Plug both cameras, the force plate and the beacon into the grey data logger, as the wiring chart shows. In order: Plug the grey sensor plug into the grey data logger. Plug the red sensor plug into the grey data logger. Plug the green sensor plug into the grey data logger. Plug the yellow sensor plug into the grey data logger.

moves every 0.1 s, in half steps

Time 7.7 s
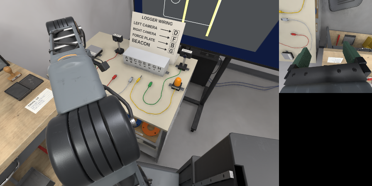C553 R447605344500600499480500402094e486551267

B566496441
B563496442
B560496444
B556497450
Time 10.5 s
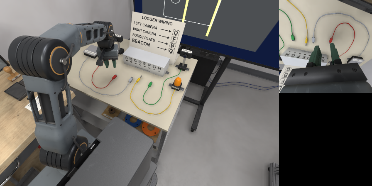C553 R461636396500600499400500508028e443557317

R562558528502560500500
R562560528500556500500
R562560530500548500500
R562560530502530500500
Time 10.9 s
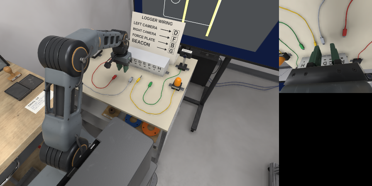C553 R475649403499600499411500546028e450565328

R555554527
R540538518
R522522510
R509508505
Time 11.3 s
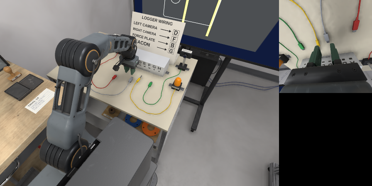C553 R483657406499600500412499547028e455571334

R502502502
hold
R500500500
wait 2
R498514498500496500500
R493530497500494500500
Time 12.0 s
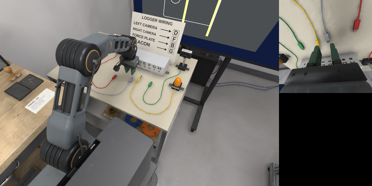C553 R483658406500600500411500546028e456572335

R491550495500490500500
R491562493500486498500
R491566495500488498500
R495558497500494500500
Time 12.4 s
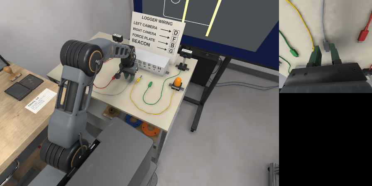C553 R481669405500600500408500539028e456575338

R500540498
R500522500
R498510500
hold
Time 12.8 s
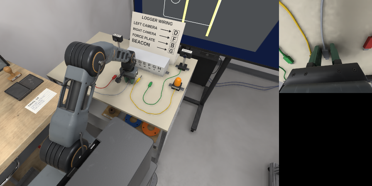C553 R481677405500600500407500538028e457578341

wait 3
R502500500500500500472
hold
R500500500
hold
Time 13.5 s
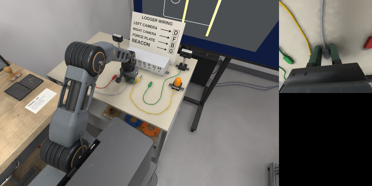C553 R481677405500600500407500538024e457578341

hold
hold
hold
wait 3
R500484500
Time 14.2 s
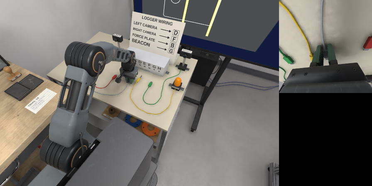C553 R481677405500600500407500538016e457578341

R499470506
R493464528500504500500
R487468553500510500500
R482480572500512500500
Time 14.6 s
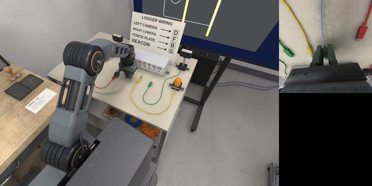C553 R479670411500600500409500541016e456578341

R480490583500510500500
R485496578500506500500
R493498564
R501500542
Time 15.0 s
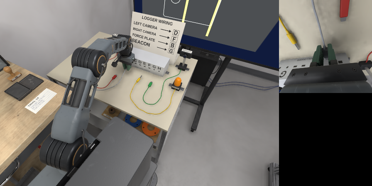C553 R476668427500600499411501546016e455591351

R504500524
R504500511
hold
hold
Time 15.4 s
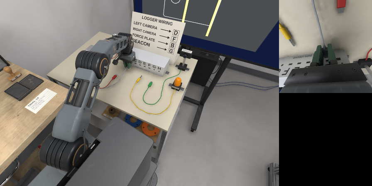C553 R477668431500600500411500546016e455595353

hold
hold
R501498504
R503498508
R506500509
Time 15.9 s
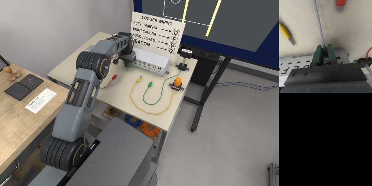C553 R477668432500600500411500546016e455596353

R506502509
R506500511
R509500517
R510500521
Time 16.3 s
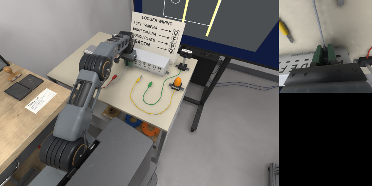C553 R478668434500600499411500546016e456600355

R510502521
hold
R506502513504500499500
hold
hold
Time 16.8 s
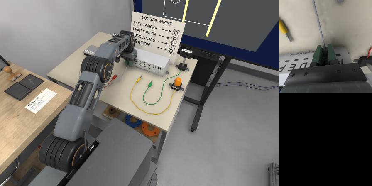C553 R479668435500600498411500546016e457604356

R503502506
R500502500
R500502498
R500500498
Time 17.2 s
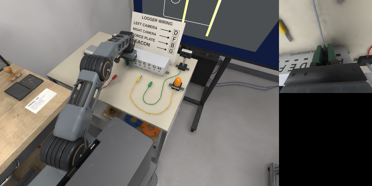C553 R479668435500600500411500546016e456601355

hold
hold
R500500498500500500510
R500500498500500500506
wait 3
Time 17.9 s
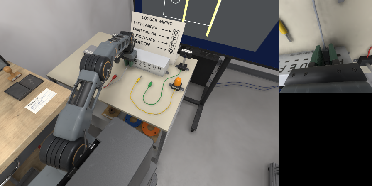C553 R479668435500600500411500546022e456601355

hold
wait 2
R500484500
R500464500500500500506
R498440498
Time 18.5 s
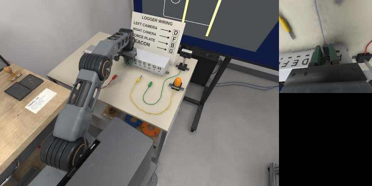C553 R479663434500600500411500546022e456599354

R491430493
R465448474500502500500
R439480450
R427494440
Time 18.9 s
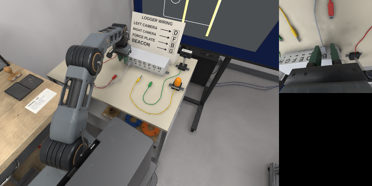C553 R469654427500600501411500546028e452586348

R426500438
R434502445498502500500
R443502453
R464500470
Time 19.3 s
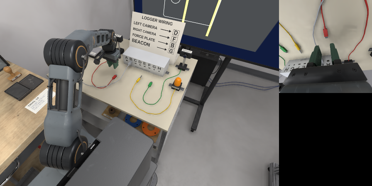C553 R456654416500600500412500547028e445573339

R481500483
R491500493
R495502497
hold
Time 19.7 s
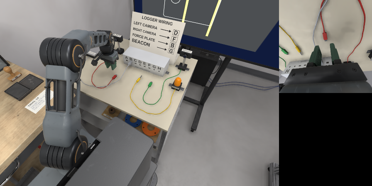C553 R454654414500600500412500547028e443571337

hold
hold
R500514498
R499532494
R499556492500502500500
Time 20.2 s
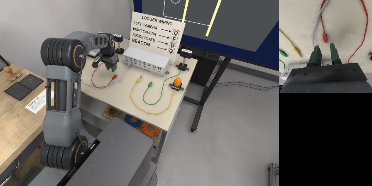C553 R454659413500600500412500547028e443572338

R498572490
R499574492500502500500
R499566494
R500544498
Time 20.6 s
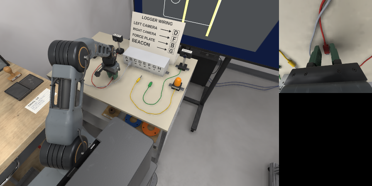C553 R453675412500600499412500548028e444577343

R500524498
R500510498
R500504500
hold
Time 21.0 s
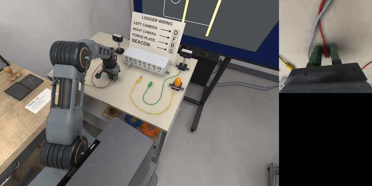C553 R453677412500600500412500548028e444578344

hold
hold
R500498500500500500472
hold
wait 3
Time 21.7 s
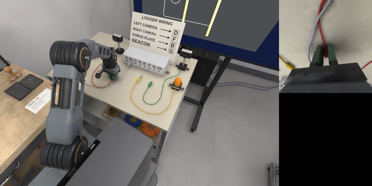C553 R453677412500600500412500548016e444578344

hold
hold
hold
R500484500
R500464500
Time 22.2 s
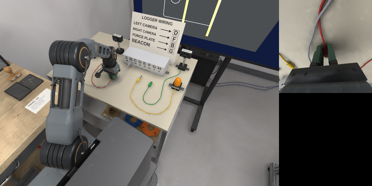C553 R453674412500600500412500548016e444577343

R504440501
R517428505500498500500
R546444510
R576470517500498500500
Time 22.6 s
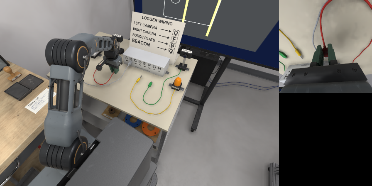C553 R461661413500600500412500547016e446573339

R593490522500498500500
R595498522500498500500
R595502522
R593506522
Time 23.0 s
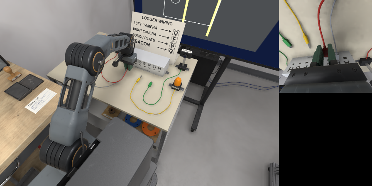C553 R482661419499600500411500546016e455580343

R572522520502498498500
R550536518
R527532516
R512520512
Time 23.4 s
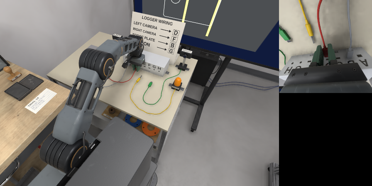C553 R492667422500600500411500546016e462590347

R503508508
R501502504
hold
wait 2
R503498504
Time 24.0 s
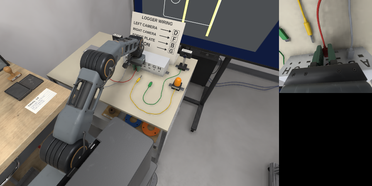C553 R492668423500600500411500546016e462591348

R504498510
R504500510
R504498510
R506498511
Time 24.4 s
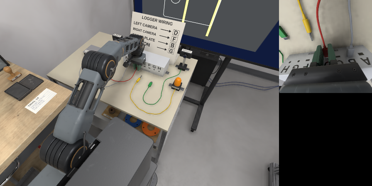C553 R493667425500600500411500546016e463594349

R509500515
R509500517
R509502517502500500500
R507502515
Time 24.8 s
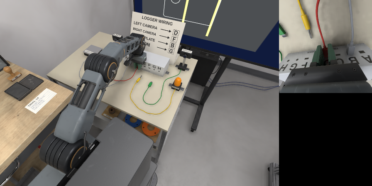C553 R494667427500600499411500546016e463598351

R506502511
hold
hold
R503502504
R500502500
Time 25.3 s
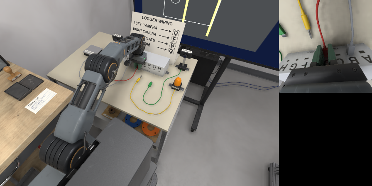C553 R494667427500600499411500546016e463597351

R500502498
hold
hold
R500500498500500500510
R500500498498500500506
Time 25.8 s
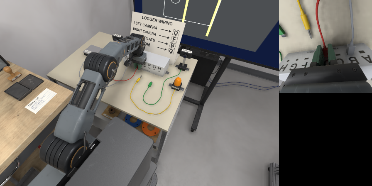C553 R494667427500600501411500546016e463596350

hold
hold
hold
hold
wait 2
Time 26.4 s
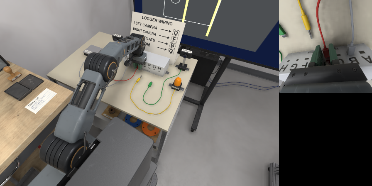C553 R494667426500600500411500546022e463596351

R500482500
R505464493502500500506
R521464466
R539478434500502500500
